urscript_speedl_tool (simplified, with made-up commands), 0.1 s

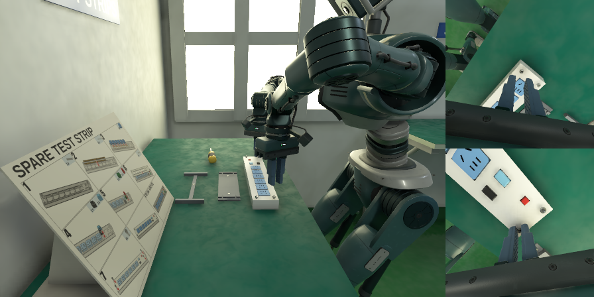R 140 358 1082, -1 100 -1, -87 0 50, 8. L 143 318 736, 0 100 1, -88 0 -47, 15. Base. Camera 402, 0 30 96, 100 0 0

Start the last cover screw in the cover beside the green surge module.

right: speedl(in_tool([0.001, -0.001, 0.009, 0.00, -0.02, 2.26]), a=5)
right: rq_move(255)
left: speedl(in_tool([0.000, 0.000, 0.000, 0.00, 0.00, 0.00]), a=5)
left: rq_move(219)
set_base([0.000, 0.000, 0.00])
